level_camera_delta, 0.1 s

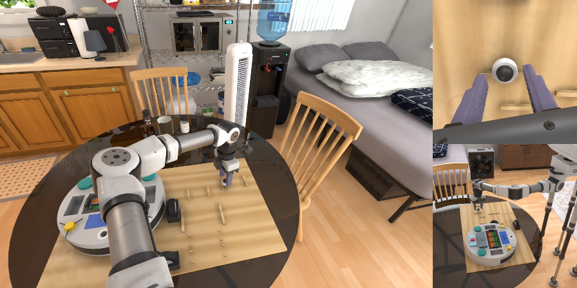R 36 601 552, 0 100 0, 44 0 -90, 44. Base. Camera 655, 0 61 79, 100 0 0

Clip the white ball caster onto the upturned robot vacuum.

R500513500500500500500 B500500500
